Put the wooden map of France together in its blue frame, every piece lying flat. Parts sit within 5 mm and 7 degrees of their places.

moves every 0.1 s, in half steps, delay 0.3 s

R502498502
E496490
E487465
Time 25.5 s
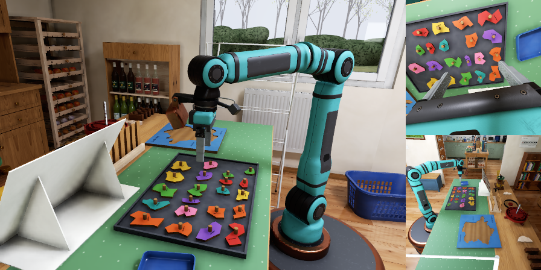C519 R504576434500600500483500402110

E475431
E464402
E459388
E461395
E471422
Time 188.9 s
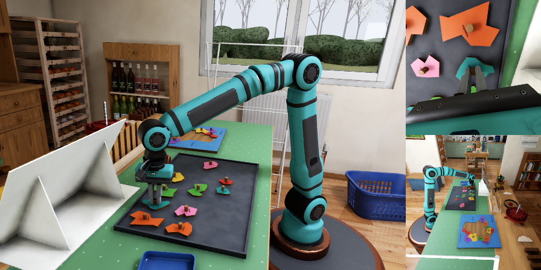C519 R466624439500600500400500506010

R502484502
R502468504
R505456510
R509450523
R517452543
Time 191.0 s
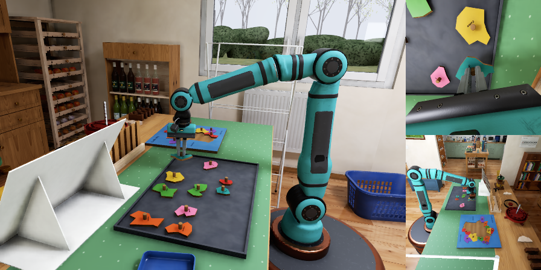C519 R481611511500600499400500501010

R505498638502498500500
R503498638502496500500
R498498638
R497498638
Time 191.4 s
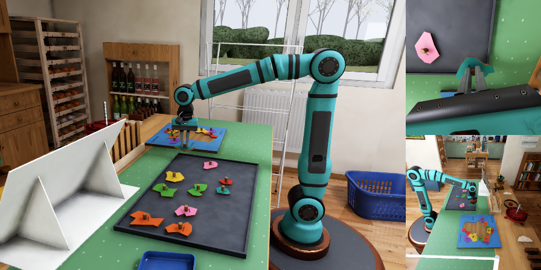C519 R483611534500600499400500500010

R492498638502498500500
R492498638
R488498638502498500500
R485498638502498500500
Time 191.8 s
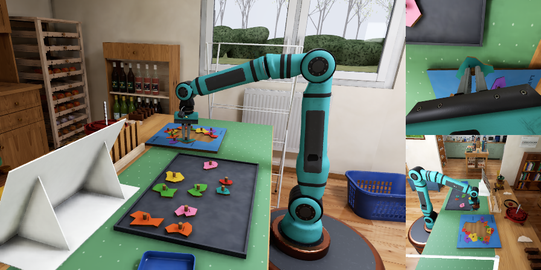C519 R483611558500600499400500499010

R483498636
R481498636502498500500
R478498635
R476498635500496500500
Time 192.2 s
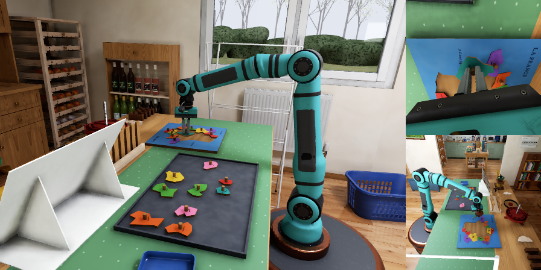C519 R481611582500600500400500497010

R474498633
R471500629
R473502617502498500500
R475504601
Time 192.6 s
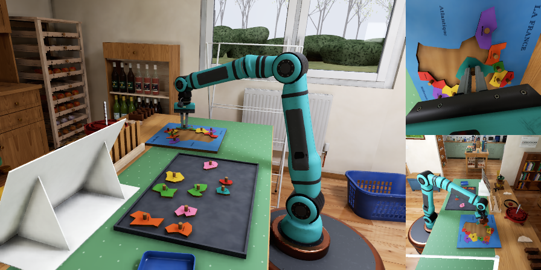C519 R477611606500600499400500496010

R482508577502498500500
R487510555
R490514534
R495514518
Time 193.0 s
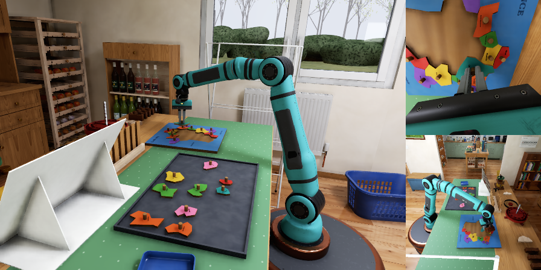C519 R472612626500600499400500495010

R498514508
R502512502
hold
R502500498
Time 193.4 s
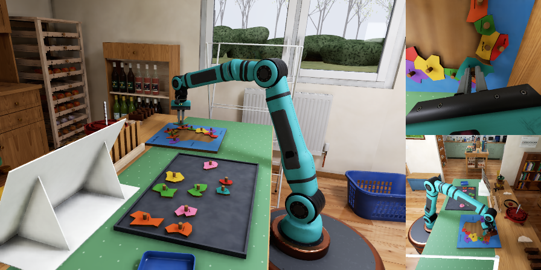C519 R470615633500600500400500494010

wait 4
R500496494
hold
hold
hold
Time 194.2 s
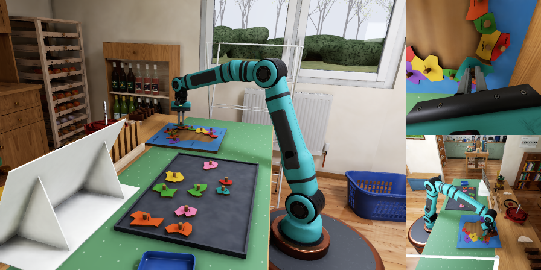C519 R470617633500600500400500494010

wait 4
R502506498
R502516498
R502524498
R502522498
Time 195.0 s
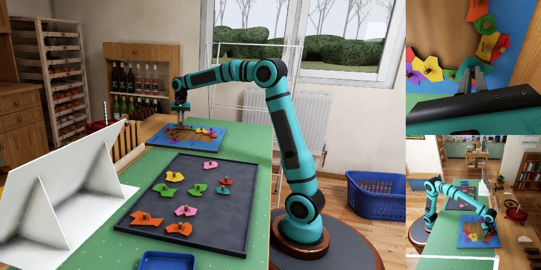C519 R470616633500600500400500494010

R502516498
R502512498
R502510498
R500508498
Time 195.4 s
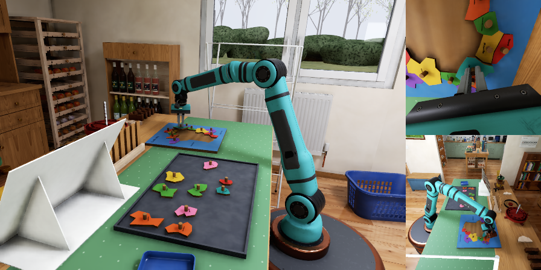C519 R470621633500600500400500494010

R500506498
R500506498
hold
R502500500
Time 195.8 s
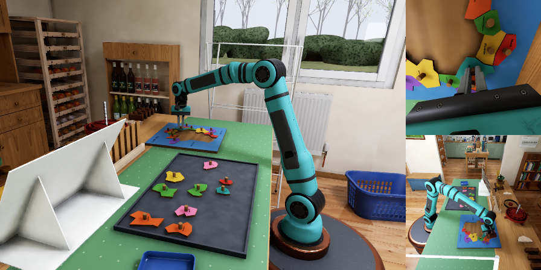C519 R470623633500600500400500494010

R502498500
hold
hold
R500498498500500500514
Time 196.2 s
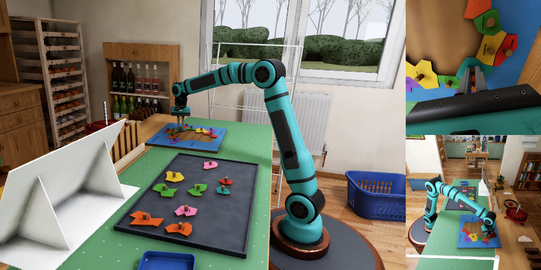C519 R470624633500600500400500494010

hold
hold
R502496498
hold
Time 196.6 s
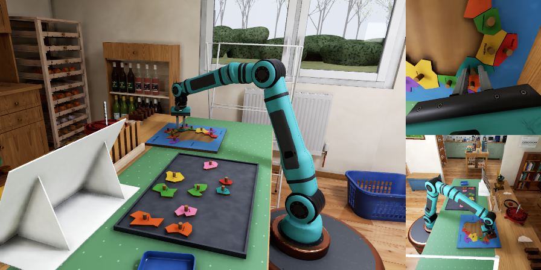C519 R470624633500600500400500494024

R502490498
R502484498
R502468494
R501456490
R502450474500498500500
R501452454500494500500
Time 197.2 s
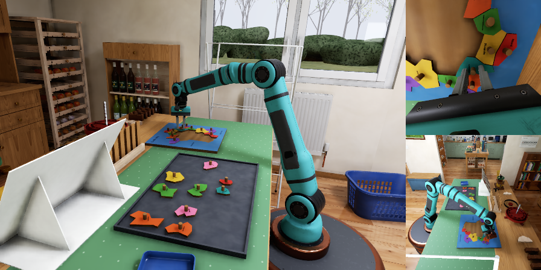C519 R470623633500600500400500494024

R500460426500492500500
R501466402500490500500
R502474380500490500500
R503484370500490500500
